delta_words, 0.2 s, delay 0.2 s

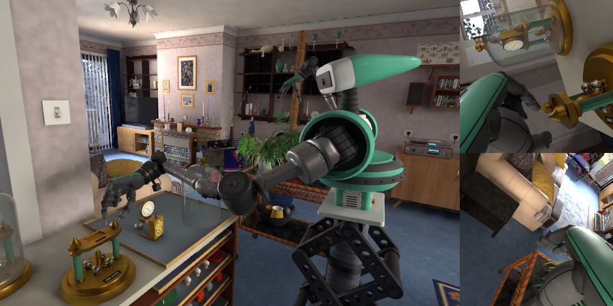R 325 10 1417, 1 100 1, -85 1 52, 96, tips 15 -12 123, 21 106 124, 4 106 125, -13 107 122, -28 104 102. L -321 347 673, 8 51 -86, 100 1 9, 18, tips 15 -24 125, 15 -70 126, 6 -43 74, -10 -40 66, -22 -39 60. Base. Camera 1332, 1 22 97, 100 -4 0

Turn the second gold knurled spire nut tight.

R right 0t500500500 L down 3 near 1 tipaway 0 open 1t500499499i500500500m500500500r499500500l500500500 B500500500
